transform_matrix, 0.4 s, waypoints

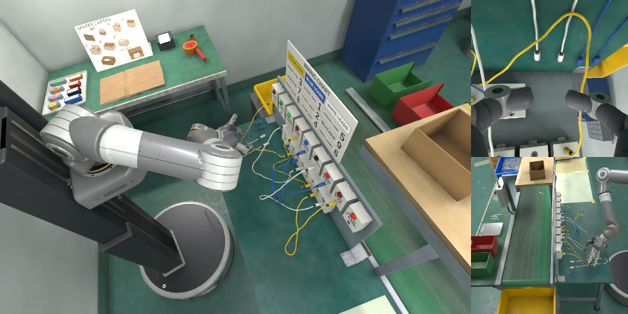R 566 72 864, 73 7 -68, 1 99 11, 34, tips 0 -30 158, 30 125 157, 0 28 160, -30 125 157. Base. Camera 286 -576 1781, 17 53 -83, 87 -48 -13
matrix: -0.685 0.010 0.729 0.566 0.089 0.994 0.069 0.072 -0.723 0.112 -0.681 0.864; gripper: 0.034; thumb: 0.000 -0.030 0.158; index: 0.030 0.125 0.157; middle: 0.000 0.028 0.160; ring: -0.030 0.125 0.157
base: 0.000 0.000 0.000

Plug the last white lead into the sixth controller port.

matrix: -0.667 0.011 0.745 0.623 0.093 0.993 0.069 0.059 -0.739 0.115 -0.663 0.813; gripper: 0.035; middle: 0.000 0.027 0.160; ring: -0.030 0.124 0.157
